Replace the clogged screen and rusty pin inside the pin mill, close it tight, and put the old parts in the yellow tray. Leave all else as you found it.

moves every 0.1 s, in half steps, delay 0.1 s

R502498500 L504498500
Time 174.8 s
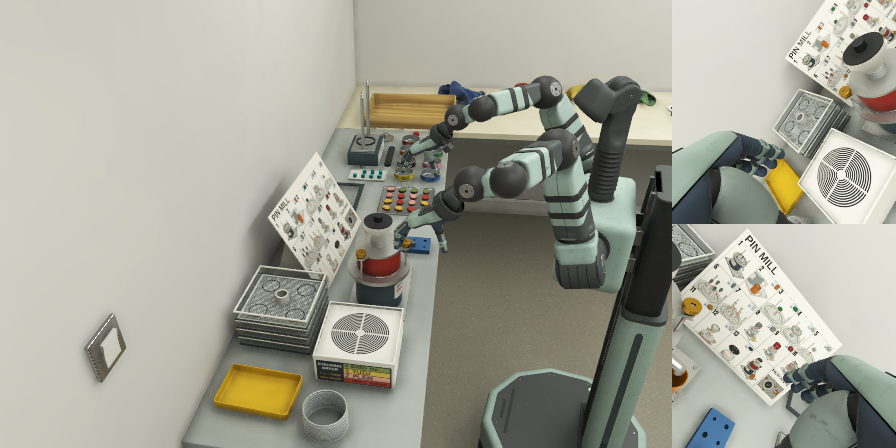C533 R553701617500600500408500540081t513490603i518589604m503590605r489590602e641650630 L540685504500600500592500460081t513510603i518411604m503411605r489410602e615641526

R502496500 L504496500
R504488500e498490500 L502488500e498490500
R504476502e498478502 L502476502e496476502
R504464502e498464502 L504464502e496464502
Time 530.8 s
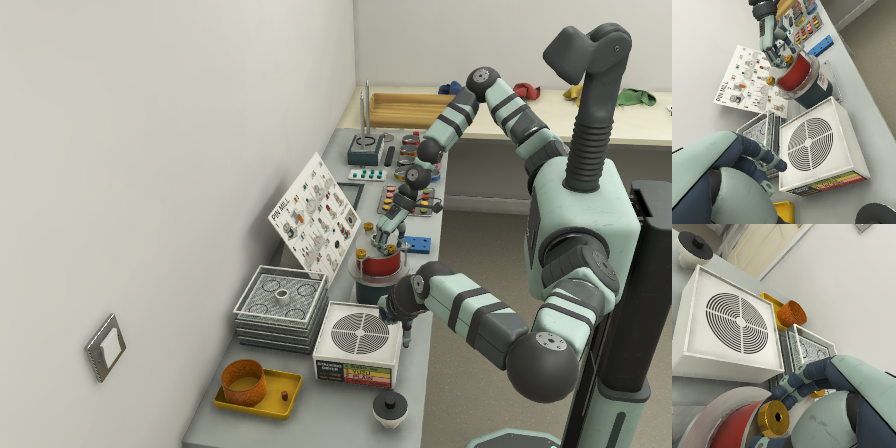C533 R529727561500600500416500445035t513516605i520564605m505563606r491534555e593634608 L523707462500600501532501405041t513498604i512424606m505463563r492466556e564647381

hold
R500498500
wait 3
Rt500504500i500497500m500496500
R502500500500498500500t500505500i500495500m500494500
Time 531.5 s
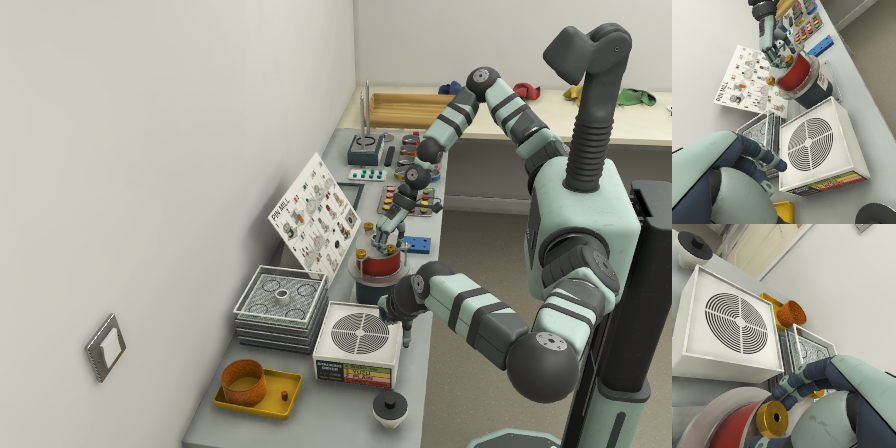C533 R529727561500600500416500445034t513516605i520563605m505562606r491534555e593634608 L523707462500600501532501405041t513498604i512424606m505463563r492466556e564647381

Rt500505500m500494500
R502498500500500500500t500504500i500495500m500494500
Rt500504500i500496500m500494499
Rt500499500i500496500m500499499
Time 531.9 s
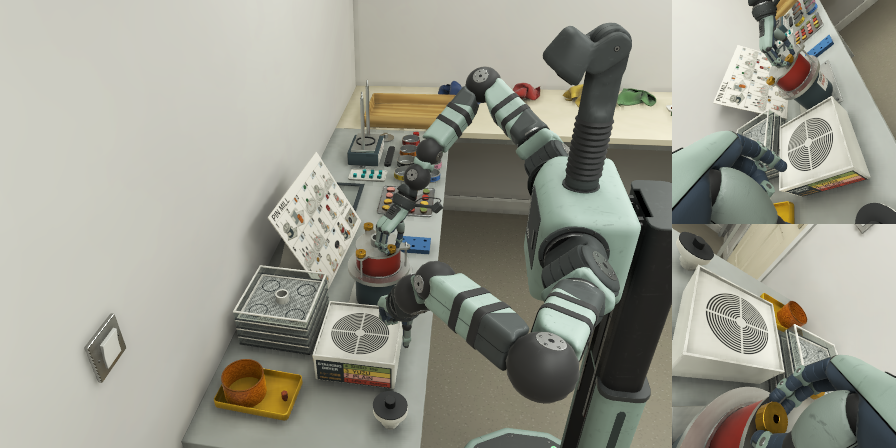C533 R528727561500600500417500445023t513521605i520557605m505556606r491534555e593634608 L523708462500600501532501405041t513498604i512424606m505463563r492466556e564647381

Ri500496500
Ri500495500
Rt500505499i500499500m500498500
R502500500t501514497i500497499m500495499r500500498
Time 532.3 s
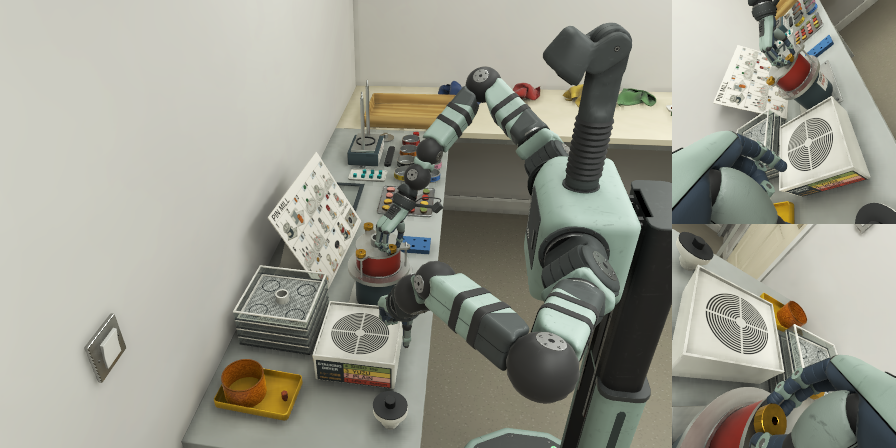C533 R528727561500600500417500445023t513519605i520554606m505556605r491534555e593634608 L523707462500600501532501405041t513498604i512424606m505463563r492466556e564647381

Rt502520495i499494498m500492498
Rt501515496m500493497r500500497
hold
R502496500r500500498
R502484500r500500498
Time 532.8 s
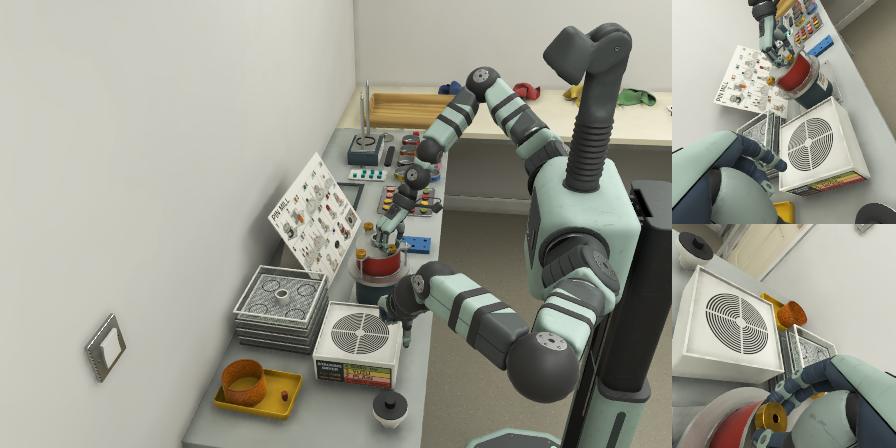C533 R528727561500600500417500445020t513522604i520555606m505555605r491534552e593634608 L523707462500600501532501405041t513498604i512424606m505463563r492466556e564647381

R504472500
R504468500r500500498
R504472500500498500500t501514496r500501498
R508478503500484500500t501516495i499492497m500492497r500501498e515500507
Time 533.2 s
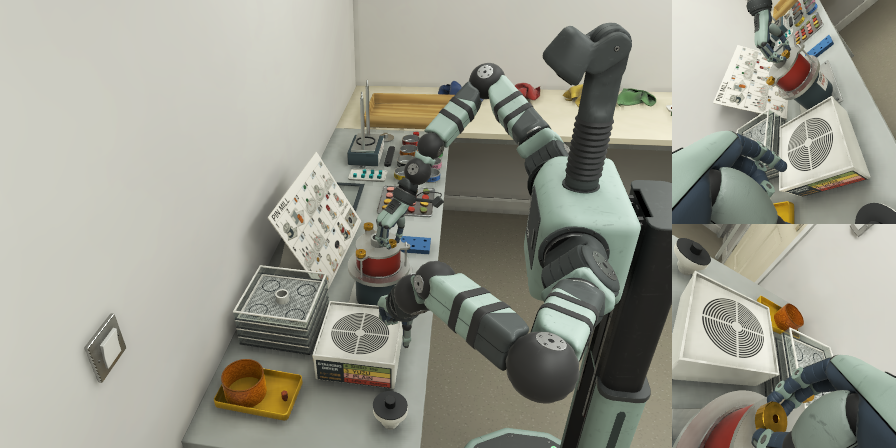C533 R529722561500600500417500444020t513522604i520555606m505555605r491534550e596631608 L524707462500600501532501405041t513498604i512424606m505463563r492466556e564647381

R513484509500464500500t501518495i499491497m500491497r500501498
R517490512500434500500t502519494m500491496
R519492514500410500500i498491497r500501499
R517494512498396500500r500501499
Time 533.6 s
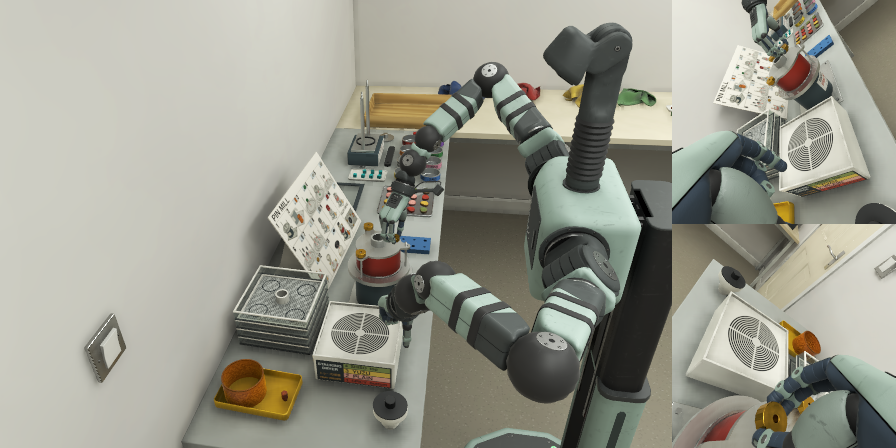C533 R532719564500600501456501410020t513522604i520554605m506555605r491536547e596631608 L524707462500600501532500405041t513498604i512424606m505463563r492466556e564647381

R517496510498394500500
R519498510500394500500
R521496510500394500500
R521496510498394500500
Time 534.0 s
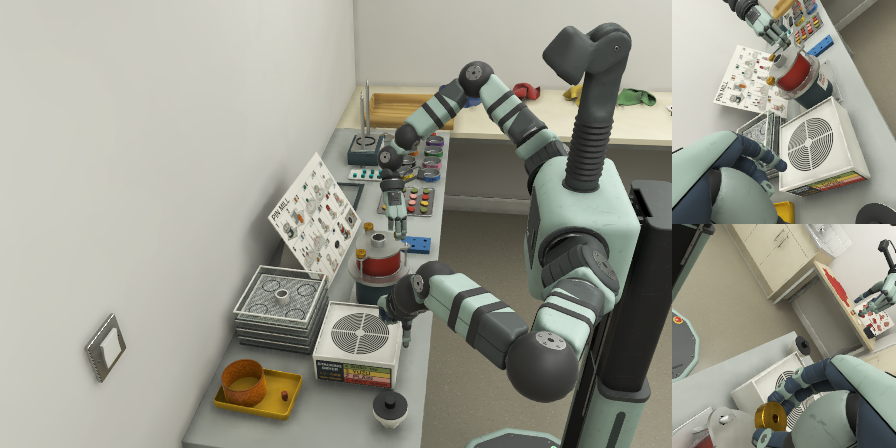C533 R535719566500600501522501402020t513522604i519555605m506555605r491536547e583626597 L523708462500600500532500405041t513498604i512424606m505463563r492466556e564647381

R519498510498398500500
R519498510500420500500
R519498510500448500500
R515498509500474500500t501516495i499492497m499493497
